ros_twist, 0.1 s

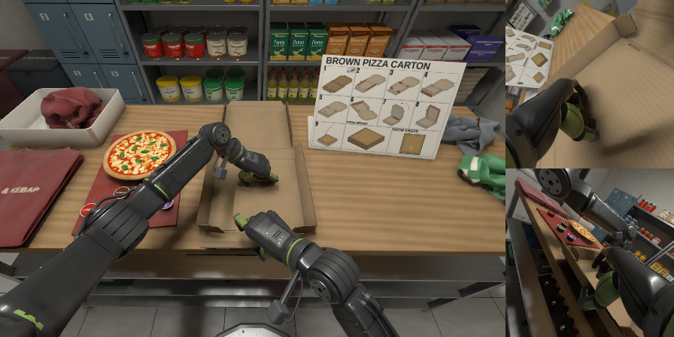R 336 11 59, 33 33 -88, 63 62 47, 27, tips 18 17 107, 16 75 107, 6 43 74, -10 40 66, -22 39 59. L 531 -15 -1, 1 -2 -100, 0 100 -2, 26, tips 15 -18 106, 16 -77 107, 6 -43 74, -10 -40 66, -21 -39 60. Base. Head 0 49. Camera 98 0 577, 66 0 -75, 0 -100 0

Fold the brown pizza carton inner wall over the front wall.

right_twist: {linear: {x: 0.120, y: -0.001, z: 0.047}, angular: {x: 0.00, y: 0.00, z: 0.00}}
right_gripper: {position: 0.025}
right_thumb: {thumb_x: -0.010, thumb_y: 0.000, thumb_z: 0.000}
right_index: {index_x: 0.000, index_y: 0.000, index_z: 0.000}
right_middle: {middle_x: 0.000, middle_y: 0.000, middle_z: 0.000}
right_ring: {ring_x: 0.000, ring_y: 0.000, ring_z: 0.000}
right_little: {little_x: 0.000, little_y: 0.000, little_z: 0.000}
left_twist: {linear: {x: 0.000, y: 0.000, z: 0.000}, angular: {x: 0.00, y: 0.00, z: 0.00}}
left_gripper: {position: 0.029}
left_thumb: {thumb_x: 0.000, thumb_y: 0.000, thumb_z: 0.000}
left_index: {index_x: 0.000, index_y: 0.000, index_z: 0.000}
left_middle: {middle_x: 0.000, middle_y: 0.000, middle_z: 0.000}
left_ring: {ring_x: 0.000, ring_y: 0.000, ring_z: 0.000}
left_little: {little_x: 0.000, little_y: 0.000, little_z: 0.000}
cmd_vel: {linear: {x: 0.000, y: 0.000}, angular: {z: 0.00}}
head: {pan: 0.00, tilt: 0.00}
